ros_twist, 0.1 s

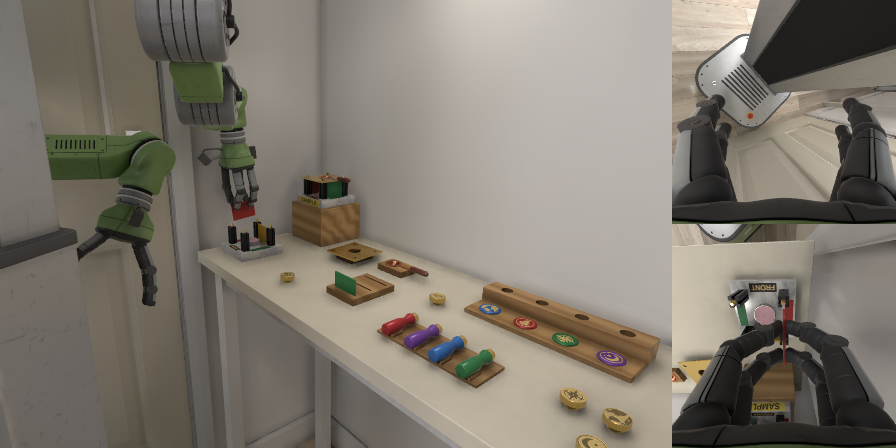R 520 -4 120, 8 -5 -100, 54 84 0, 0, tips 18 -6 146, 18 7 146, -18 6 146, -18 -6 146. L 115 31 50, -53 2 -85, -65 64 41, 126, tips 18 74 147, 18 -74 147, -18 -74 147, -18 74 147. Base. Camera -425 -572 370, 91 31 -27, 32 -95 1

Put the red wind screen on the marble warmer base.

right_twist: {linear: {x: 0.004, y: 0.002, z: -0.024}, angular: {x: 0.00, y: 0.00, z: 0.00}}
right_gripper: {position: 0.000}
right_thumb: {thumb_x: 0.000, thumb_y: 0.000, thumb_z: 0.000}
right_index: {index_x: 0.000, index_y: 0.000, index_z: 0.000}
right_middle: {middle_x: 0.000, middle_y: 0.000, middle_z: 0.000}
right_ring: {ring_x: 0.000, ring_y: 0.000, ring_z: 0.000}
left_twist: {linear: {x: 0.000, y: 0.000, z: 0.000}, angular: {x: 0.00, y: 0.00, z: 0.00}}
left_gripper: {position: 0.126}
left_thumb: {thumb_x: 0.000, thumb_y: 0.000, thumb_z: 0.000}
left_index: {index_x: 0.000, index_y: 0.000, index_z: 0.000}
left_middle: {middle_x: 0.000, middle_y: 0.000, middle_z: 0.000}
left_ring: {ring_x: 0.000, ring_y: 0.000, ring_z: 0.000}
cmd_vel: {linear: {x: 0.000, y: 0.000}, angular: {z: 0.00}}
